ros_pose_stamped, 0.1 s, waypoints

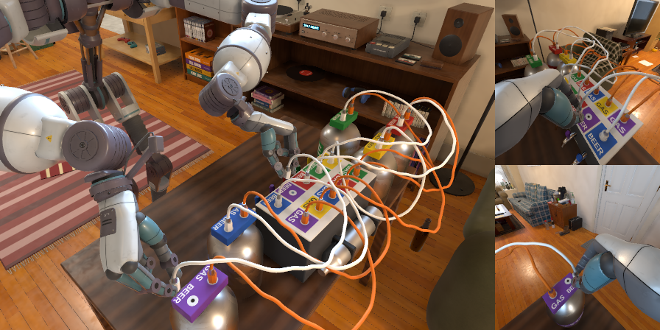R 941 -430 279, 42 29 -86, 53 -85 -3, 1, tips 21 44 153, 24 74 156, 9 56 78. L 887 -12 230, 50 -20 -84, -35 -94 2, 1, tips 21 -43 153, 24 -73 156, 9 -56 78. Base. Camera 1249 -584 781, -51 59 -63, 76 65 -1
right_pose: {position: {x: 0.9406, y: -0.4299, z: 0.2793}, orientation: {x: -0.928, y: -0.260, z: -0.252, w: 0.085}}
right_gripper: {position: 0.0006}
right_thumb: {thumb_x: 0.0209, thumb_y: 0.0439, thumb_z: 0.1532}
right_index: {index_x: 0.0237, index_y: 0.0739, index_z: 0.1555}
right_middle: {middle_x: 0.0085, middle_y: 0.0560, middle_z: 0.0781}
left_pose: {position: {x: 0.8868, y: -0.0117, z: 0.2296}, orientation: {x: 0.946, y: -0.166, z: 0.273, w: 0.060}}
left_gripper: {position: 0.0011}
left_thumb: {thumb_x: 0.0213, thumb_y: -0.0433, thumb_z: 0.1535}
left_index: {index_x: 0.0242, index_y: -0.0732, index_z: 0.1557}
left_middle: {middle_x: 0.0088, middle_y: -0.0562, middle_z: 0.0784}
base: {forward: 0.0000, left: 0.0000, turn_left: 0.000}

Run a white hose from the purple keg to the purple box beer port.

right_pose: {position: {x: 0.9406, y: -0.4300, z: 0.2798}, orientation: {x: -0.928, y: -0.261, z: -0.251, w: 0.086}}
right_gripper: {position: 0.0000}
right_thumb: {thumb_x: 0.0248, thumb_y: 0.0606, thumb_z: 0.1480}
right_index: {index_x: 0.0263, index_y: 0.0562, index_z: 0.1496}
right_middle: {middle_x: 0.0084, middle_y: 0.0560, middle_z: 0.0780}
left_pose: {position: {x: 0.8867, y: -0.0116, z: 0.2300}, orientation: {x: 0.947, y: -0.166, z: 0.269, w: 0.062}}
left_gripper: {position: 0.0000}
left_thumb: {thumb_x: 0.0250, thumb_y: -0.0606, thumb_z: 0.1482}
left_index: {index_x: 0.0269, index_y: -0.0556, index_z: 0.1505}
left_middle: {middle_x: 0.0088, middle_y: -0.0558, middle_z: 0.0782}
base: {forward: 0.0005, left: -0.0003, turn_left: 0.000}
